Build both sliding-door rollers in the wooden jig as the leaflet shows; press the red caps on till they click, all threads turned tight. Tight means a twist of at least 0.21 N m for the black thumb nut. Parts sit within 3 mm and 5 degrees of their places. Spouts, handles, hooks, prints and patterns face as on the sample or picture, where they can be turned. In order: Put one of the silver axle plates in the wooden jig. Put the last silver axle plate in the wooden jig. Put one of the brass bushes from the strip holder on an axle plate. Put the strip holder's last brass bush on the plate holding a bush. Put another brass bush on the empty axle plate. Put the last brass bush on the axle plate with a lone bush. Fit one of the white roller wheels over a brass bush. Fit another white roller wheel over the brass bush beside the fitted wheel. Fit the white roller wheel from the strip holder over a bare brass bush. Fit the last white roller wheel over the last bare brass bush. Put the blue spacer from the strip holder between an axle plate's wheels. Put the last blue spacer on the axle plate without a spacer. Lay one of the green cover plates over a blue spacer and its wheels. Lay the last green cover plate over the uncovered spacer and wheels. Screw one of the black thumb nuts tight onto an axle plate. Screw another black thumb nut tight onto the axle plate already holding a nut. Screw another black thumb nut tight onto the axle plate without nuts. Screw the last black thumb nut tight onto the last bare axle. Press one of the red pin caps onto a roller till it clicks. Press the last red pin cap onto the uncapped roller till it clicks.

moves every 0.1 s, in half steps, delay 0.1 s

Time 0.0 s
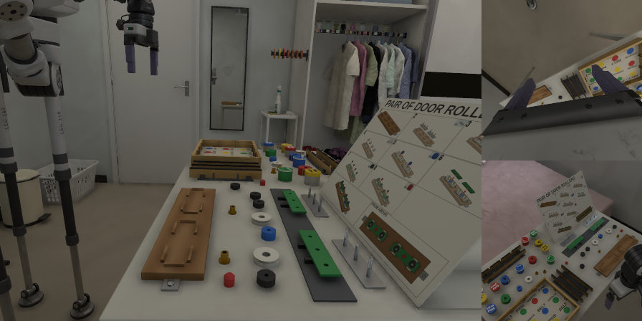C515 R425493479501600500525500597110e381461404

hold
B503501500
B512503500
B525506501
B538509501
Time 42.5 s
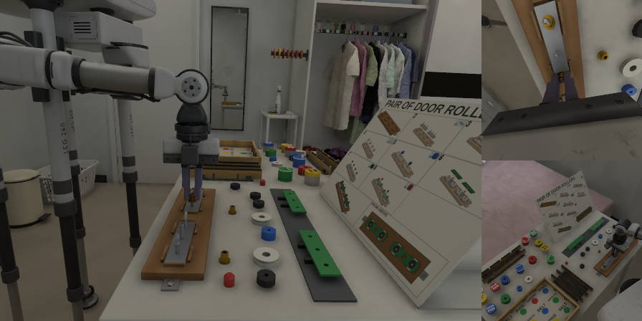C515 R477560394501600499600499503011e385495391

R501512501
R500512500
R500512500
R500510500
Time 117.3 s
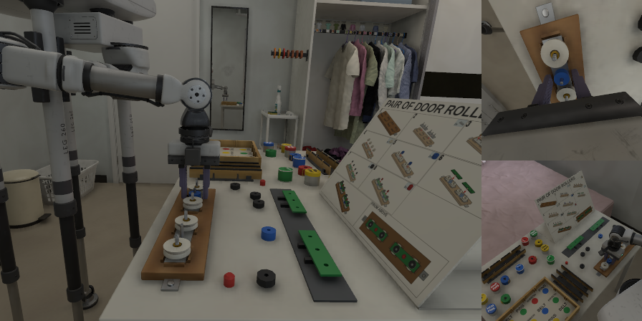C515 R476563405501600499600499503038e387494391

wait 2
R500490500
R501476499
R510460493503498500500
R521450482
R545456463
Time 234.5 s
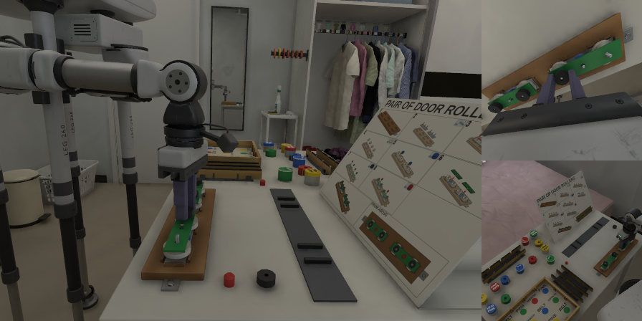C515 R477558371501600499467500406027e388497390

R500502500500624500500
R500502500501624499500e500500500
R500502500501624499500
R500502500503624500500
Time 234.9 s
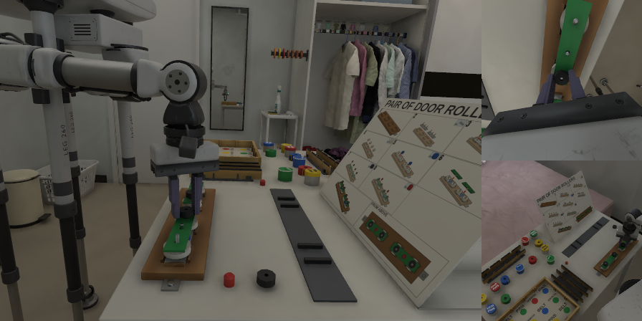C515 R477558371501600499406501465027e388495390

R500502500501624501500
R500502500501624501500
R500502500500622500500e500500500
R500502500500622500500
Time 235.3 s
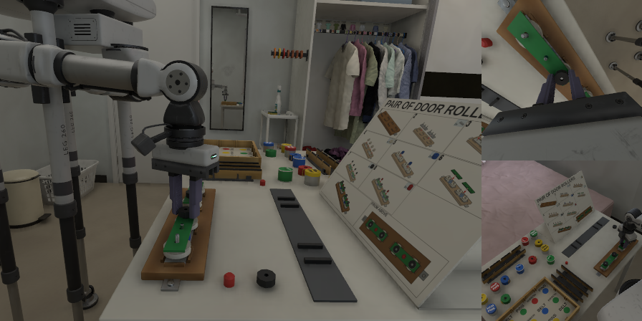C515 R477558371501600500413501550027e388494390

R500502500500624500500
R500502500500608500510
R500502500500526500506
R500502500500436500500
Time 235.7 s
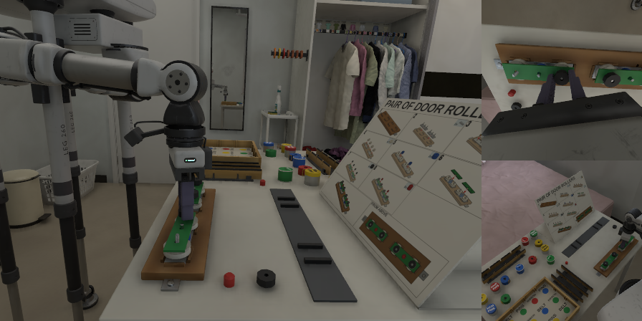C515 R477558371501600499473501596027e388493390

R500502500500388500500
R500498500500378500500
R500498500499376499500e497512500
R501500499499376499500
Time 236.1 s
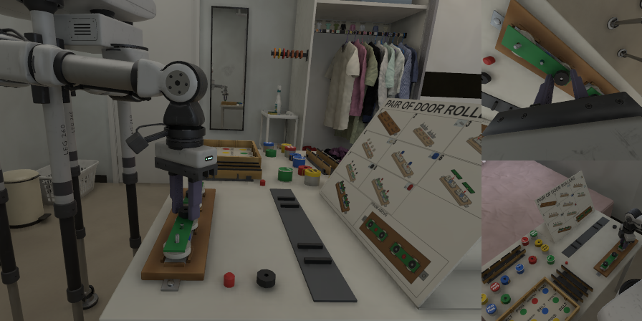C515 R477558371501600500420501560033e388493390

R500500500500376500500
R500500500500376500500
R500500500500376500500
R500500500499376499500
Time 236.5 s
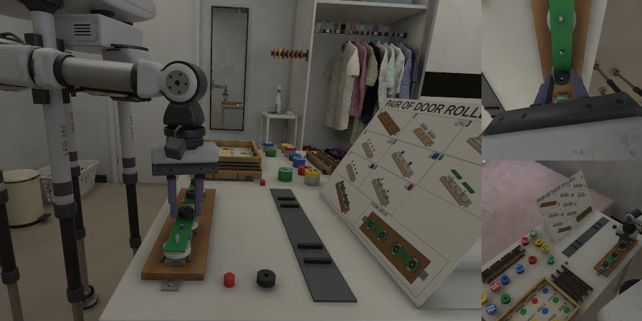C515 R477558371501600500406501465033e388495390

R500500500499378499500
R500500500500378500500e501514499
R500500500499376501500
R500500500499376499500
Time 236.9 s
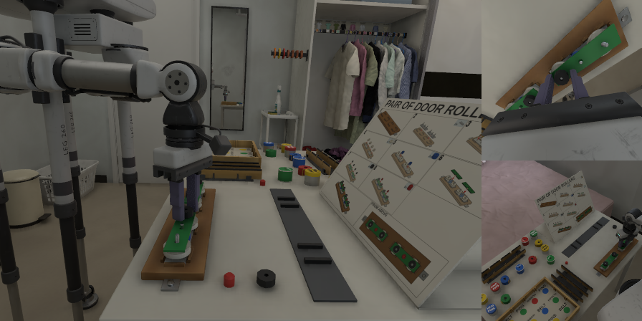C515 R477558371501600500467500406033e388497390

R500500500499376499500
R500500500500378500500
R500500500499378501500
R500500500500376500500
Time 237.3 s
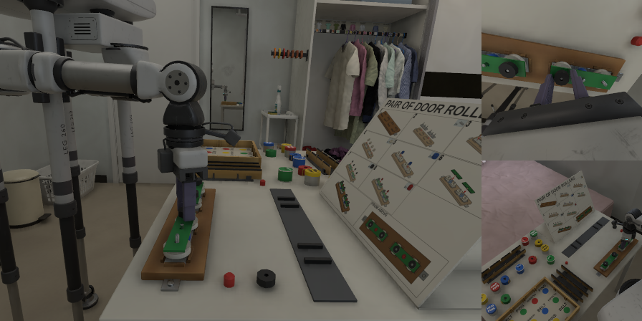C515 R477558371501600499551499414033e388498390

R500500500500376500500
R500500500500376500500e500508500
R500500500500376500500
R500500500500376500500
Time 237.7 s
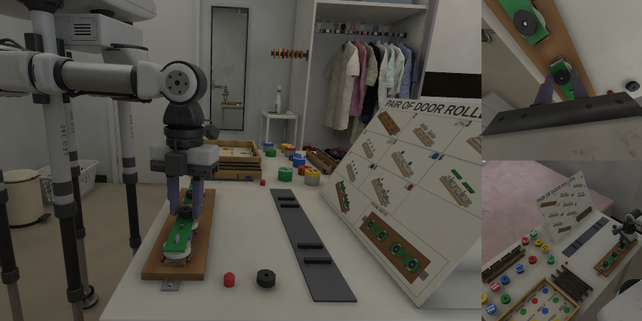C515 R477558371501600500599499486033e388498390

R500500500499378499500
R500500500499378499467
R500500500500376500500
R500500500499384501500
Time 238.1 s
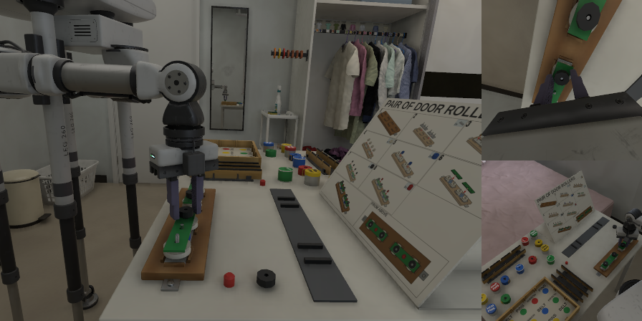C515 R477558371502600500574499567033e387499390

R500500500499426501500
R500500500500470500500
hold
hold
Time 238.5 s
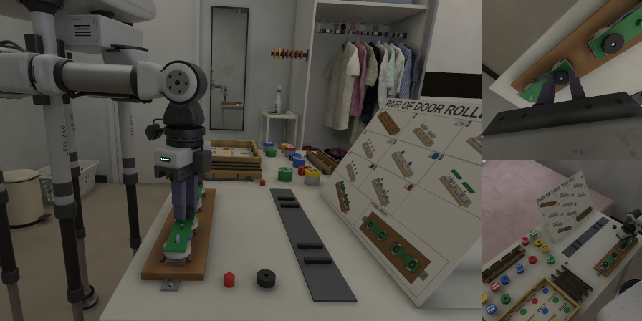C515 R477558371501600500538500592026e388499390

hold
hold
R500500500500548500500
R500500500500594500500e500502500
R500500500500616500500
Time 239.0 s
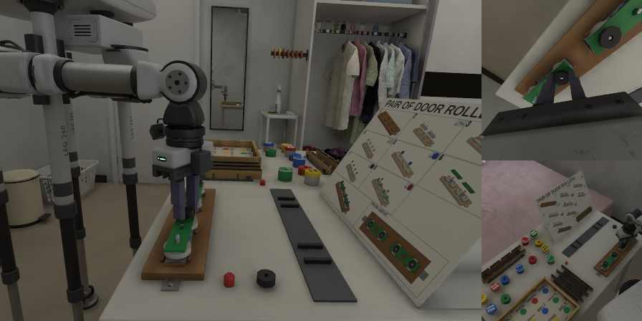C515 R477558371501600500557500582026e388499390

R500500500500616500500
R500500500500616500500
R500500500500616500500e500500500
R500500500500618500500
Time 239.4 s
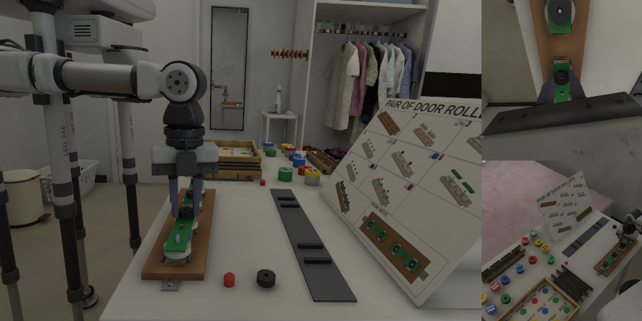C515 R477558371501600499599499513026e388498390

R500500500501618499500
R500500500501618499500
R500500500501618501500
R500500500501616501500e504500499
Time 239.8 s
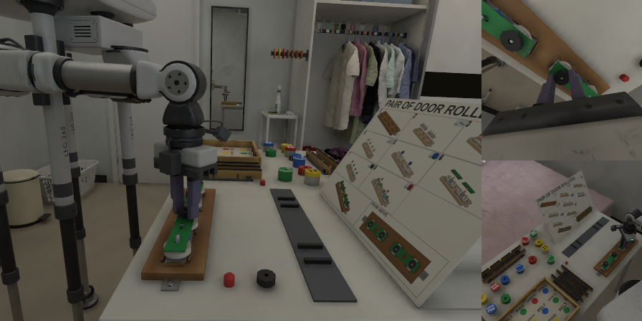C515 R477558371501600499582498444026e387498390

R500500500500616500500
R500500500501618499500
R500500500501618499500
R500500500500618500500
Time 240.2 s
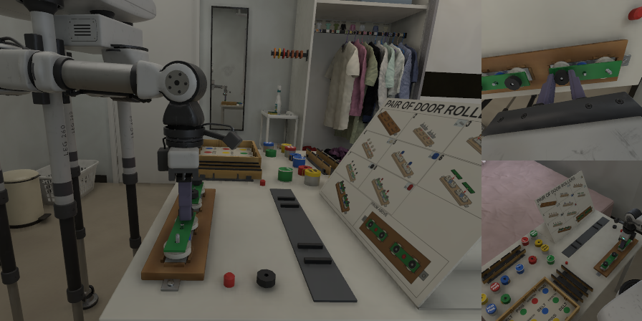C515 R477558371501600500503500400026e388497390

R500500500501616501500e500496500
R500500500501616501500
R500500500501616501500
R500500500500602500500
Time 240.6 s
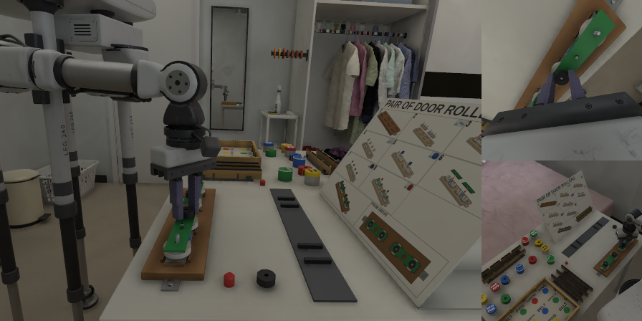C515 R477558371501600499428500430026e388496390

R500500500500588500500e500500500
R500500500500580500500
R500500500500576500500
R500500500500560500500
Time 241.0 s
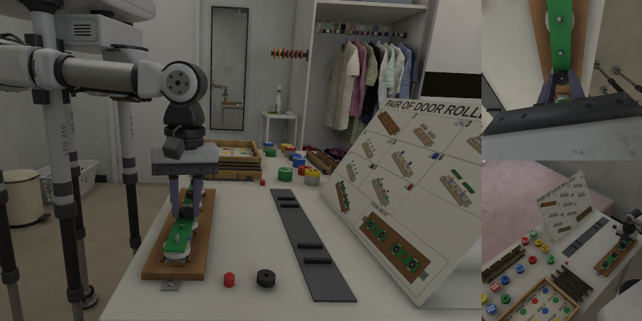C515 R477558371501600499402501479025e388496390

R500500500500542500500
R500500500500482500500
hold
hold
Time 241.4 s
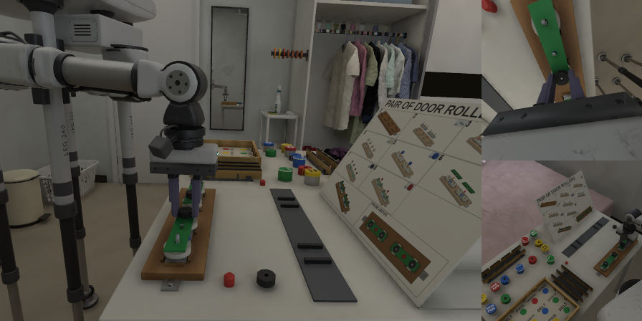C515 R477558371501600499400501495025e388495390

hold
hold
R500500500500496500515
hold
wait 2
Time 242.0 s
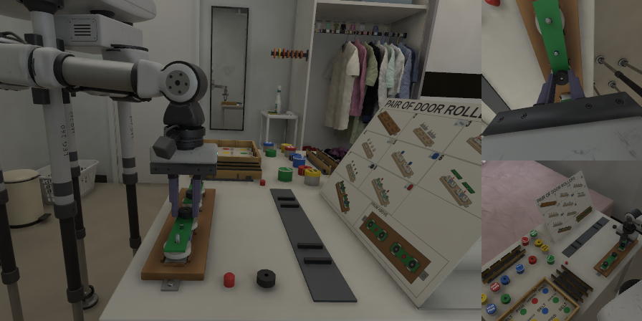C515 R477558371501600499400501493027e388495390

hold
hold
hold
hold
R500492500500476500500
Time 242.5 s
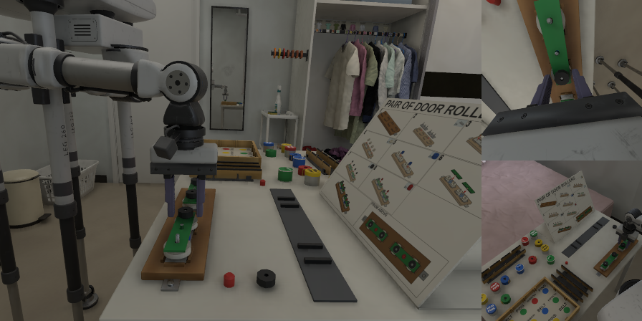C515 R477558371501600499400501492040e388495390

R503480497500452500500
R511468489500432500500
R525464477500420500500
R546472459500414500500
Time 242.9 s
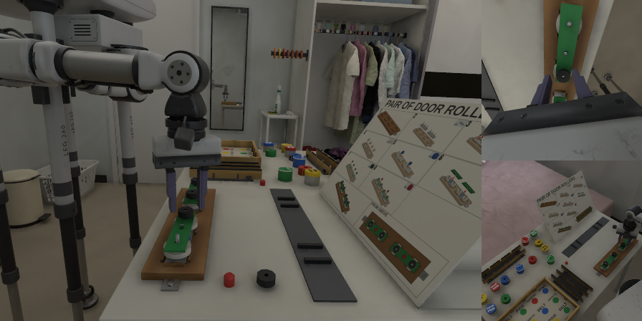C515 R479553370501600499410500457040e389494390

R565484443500414500503
R575498433500414500500
R577504430499414499500
R579512429499414499500
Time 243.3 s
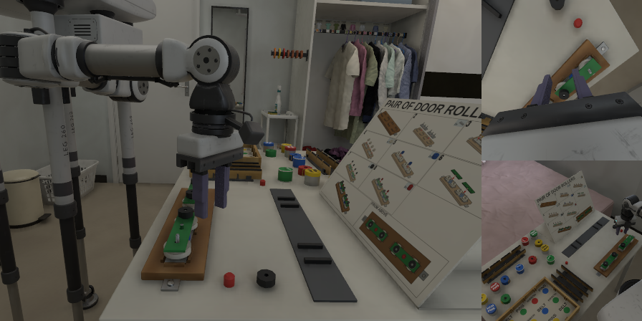C515 R492550358500600500451500413040e403493388

R577516430499414499500
R573526435499414499500
R563534442499416499500
R545542457497424500500
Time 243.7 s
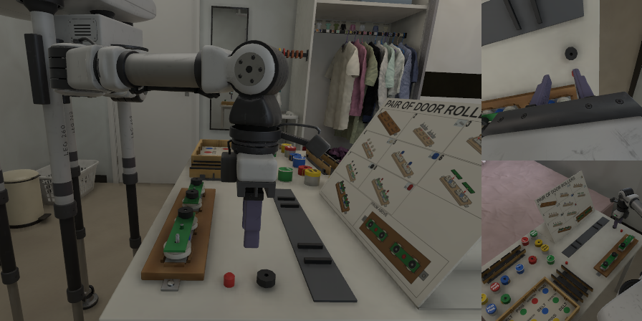C515 R508554345501600501510500401043e425497388

R527540473497438500500
R511530489499464499500
R504518496499486499500
hold
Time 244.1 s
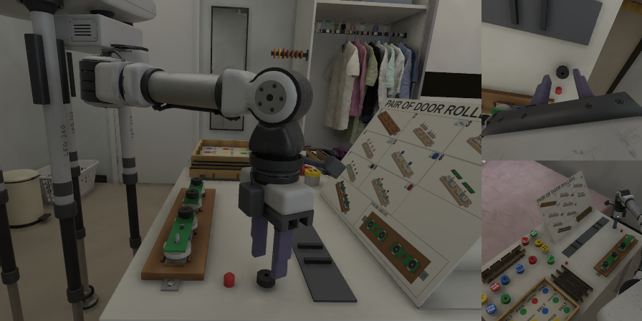C515 R513561340501600500545500411043e436501390

hold
hold
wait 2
R499506499
R496514499
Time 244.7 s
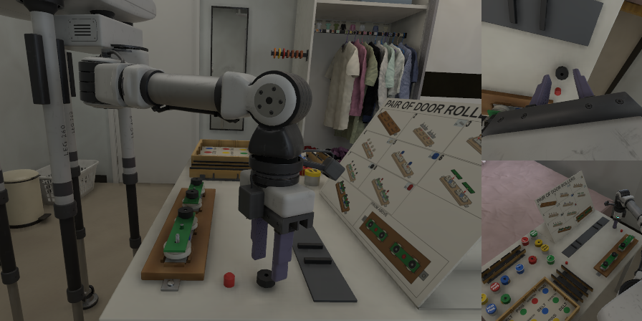C515 R513562340501600499545499411043e436502390

R496524499
R499528499500500500460
R500522500500500500460
R500510500500500500460
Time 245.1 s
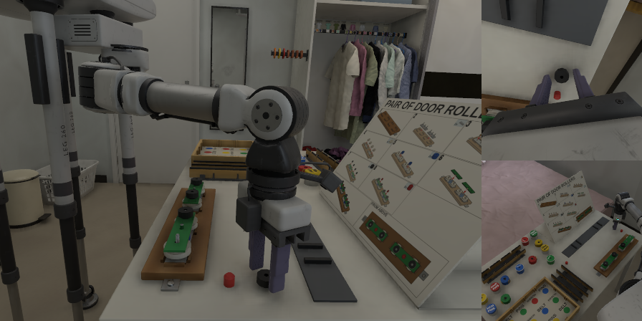C515 R512567340501600500545499411043e436504390

R500502500
R500502500500500500463
hold
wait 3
R500494500500472500500
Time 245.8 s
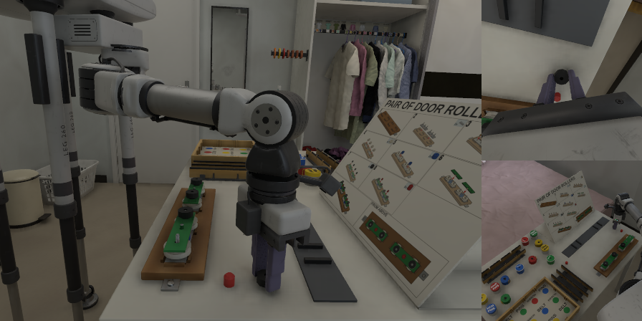C515 R512567340501600500545499411026e436504390

R499482501500442500500
R492464503500418500500
R479452504500406500500
R456446513500400500500
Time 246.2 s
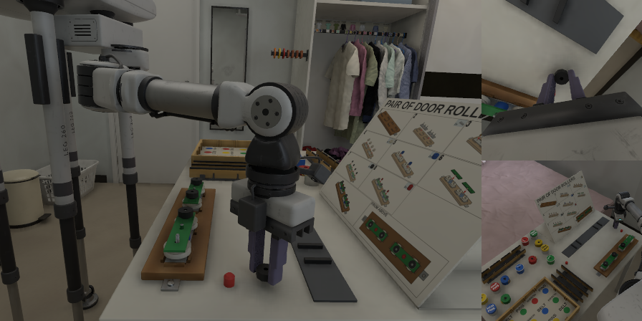C515 R512564340501600500573499432026e435502390

R434448519500400500500
R418460523501400501500
R411474524501398501500
R412486526501398501500
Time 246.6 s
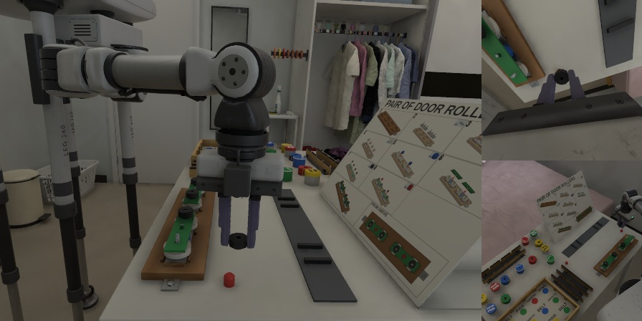C515 R499553343501600499600499497026e419497387

R417492524501400501500e412504503
R434500519501412501500
R452504514501428501500
R473506507501456501500
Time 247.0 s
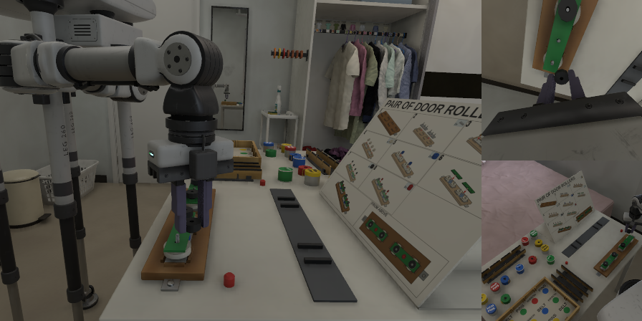C515 R483551348501600499579500561026e401497388

R489506503
R496506501
R499502501500500500500
R500500500
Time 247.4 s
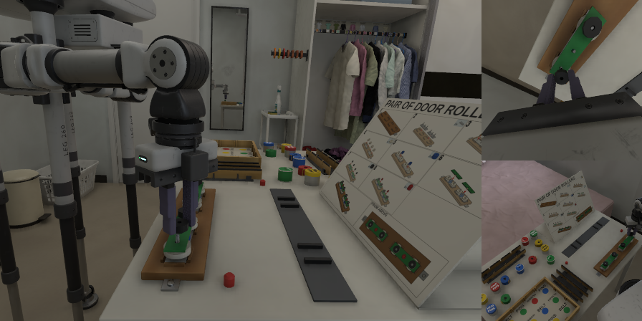C515 R479553349500600500565500576026e397497388

hold
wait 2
R499502501
R496504504
R494508506
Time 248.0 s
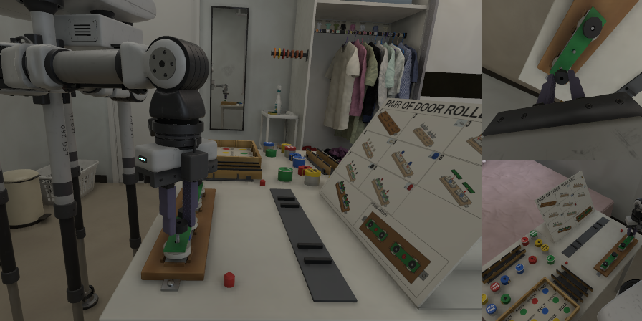C515 R479553349500600500565500576026e397498388

R497510503
R500512500
R500512500
R500512500
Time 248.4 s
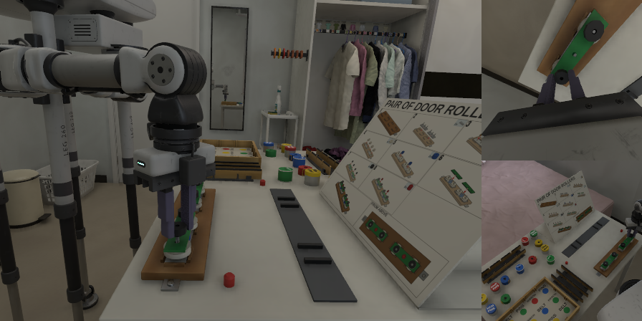C515 R478555349500600500565500576026e396498388

R500512500
hold
hold
hold
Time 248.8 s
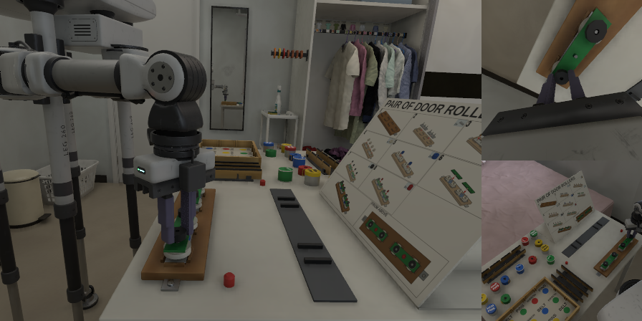C515 R478557349500600500565500576026e396499388

hold
R500502500500548500500
R500502500500596500500
R500502500500620500500
R500502500500620500500
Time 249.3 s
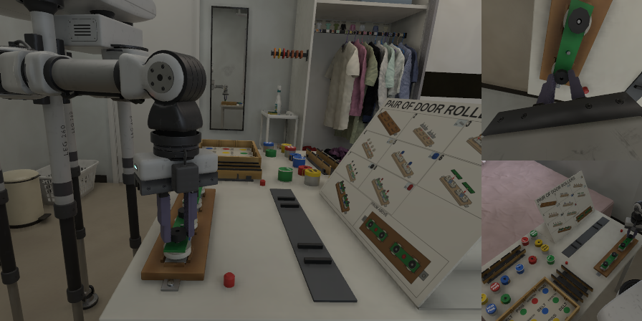C515 R478557349500600500591500541026e396499388

R501504501500622500500
R501504501499622501500e500506500
R501504501499622501500
R501504501500620500500
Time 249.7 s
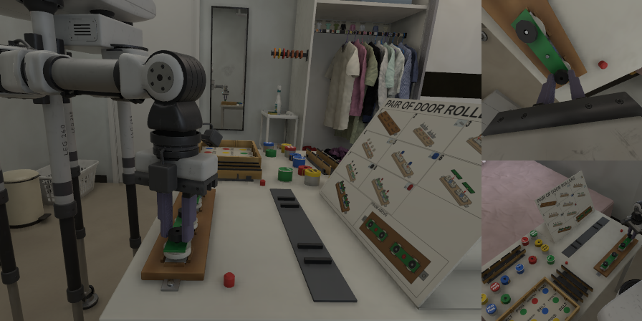C515 R478557349500600499590500457026e396499388

R503504500499620499500
R503504500499622499500
R503504500500622500500
R503504500500622500500
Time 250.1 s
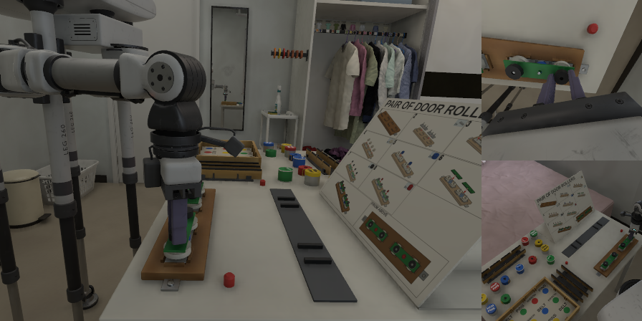C515 R478557349500600499536499407026e396498388

R503504500499620499500
R501504499499620499500
R501504499500622500500
R501504499499622501500
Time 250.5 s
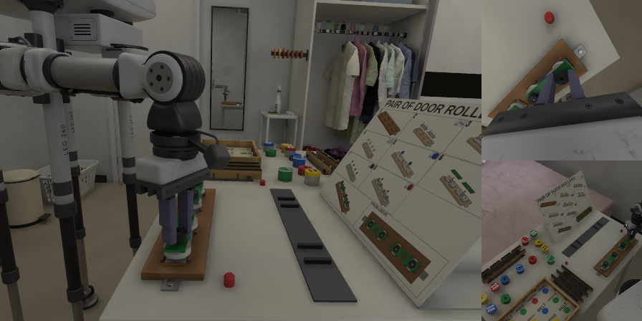C515 R478557350501600500453500412025e395497388

R501504499499622501500e504502499
R501504499500622500500
R501504499500622500500
R501504499500622500500
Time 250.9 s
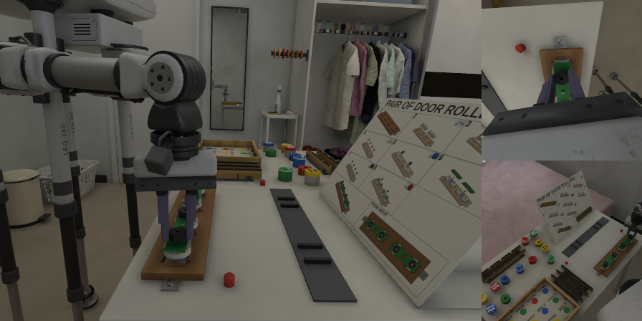C515 R478557350501600500401501490025e396497388

R501504499499622501500
R501504499500622500500
R501504499500620500500
R501504499500620500500
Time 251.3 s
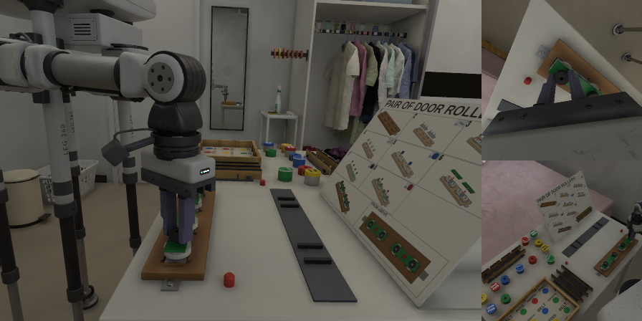C515 R478557350501600499428501569025e396496388

R501504499500622500500
R500504500500606500510
R500504500501524501508e504506499
R500504500501436501500
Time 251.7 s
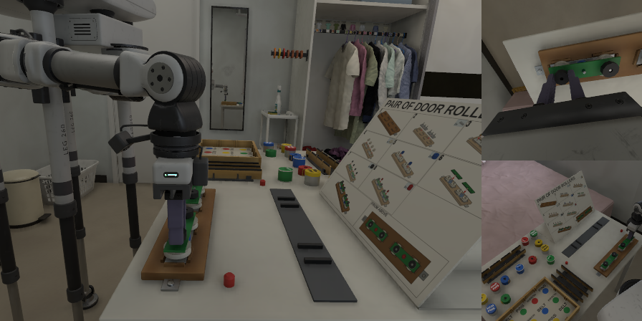C515 R478557350501600499495501600025e396494389

R501504499500388500500
R501500499500376500500
R500498500500376500500
R500498500500376500500
